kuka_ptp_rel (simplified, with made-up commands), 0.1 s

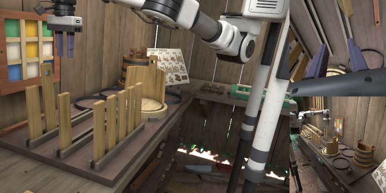R joints -61 106 87 79 75 98 -102, 780 204 313, -3 1 -100, 99 -12 -3, 33. Torso joints 688. Base. Camera 277 889 430, 28 -92 -29, -94 -32 10

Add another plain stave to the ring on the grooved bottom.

PTP_REL {A1 1.02, A2 -0.08, A3 0.86, A4 -5.39, A5 0.62, A6 0.87, A7 3.73}
